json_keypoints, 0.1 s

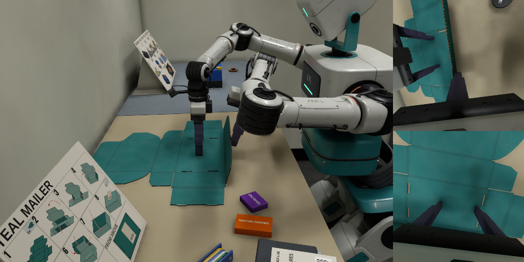R 492 -31 815, 2 0 -100, 1 -100 0, 100. L 377 49 865, 34 1 -94, -94 -1 -34, 0. Base. Camera 424 1029 1358, 7 -91 -42, -100 -5 -5
{"right": {"points": [489.5, -31.4, 934.9, 491.1, 28.6, 815.0, 492.7, -91.2, 814.9]}, "left": {"points": [336.9, 47.8, 978.0, 367.8, 48.6, 861.6, 386.7, 48.9, 868.3]}, "base": [0.0, 0.0, 0.000]}

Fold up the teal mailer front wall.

{"right": {"points": [486.8, -32.4, 921.9, 486.3, 28.1, 802.2, 488.8, -91.8, 801.6]}, "left": {"points": [365.6, 49.0, 974.7, 397.3, 49.8, 858.5, 416.1, 50.1, 865.4]}, "base": [-0.1, 0.1, 0.000]}
